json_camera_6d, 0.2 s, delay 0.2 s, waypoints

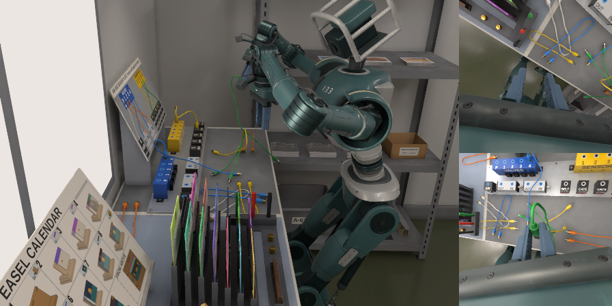R 52 -280 1745, -44 89 11, -30 -26 92, 14. L 101 -91 1388, -2 91 41, -34 -39 86, 32. Base. Camera 807, 2 -91 -41
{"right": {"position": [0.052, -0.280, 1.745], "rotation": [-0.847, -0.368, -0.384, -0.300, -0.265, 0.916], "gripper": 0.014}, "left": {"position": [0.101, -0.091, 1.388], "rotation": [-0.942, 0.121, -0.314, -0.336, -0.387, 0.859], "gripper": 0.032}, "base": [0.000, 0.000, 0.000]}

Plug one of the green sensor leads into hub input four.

{"right": {"position": [0.034, -0.371, 1.704], "rotation": [-0.538, -0.651, -0.536, -0.378, -0.382, 0.843], "gripper": 0.007}, "left": {"position": [0.102, -0.091, 1.389], "rotation": [-0.942, 0.121, -0.314, -0.335, -0.387, 0.859], "gripper": 0.032}, "base": [-0.001, 0.000, 0.000]}
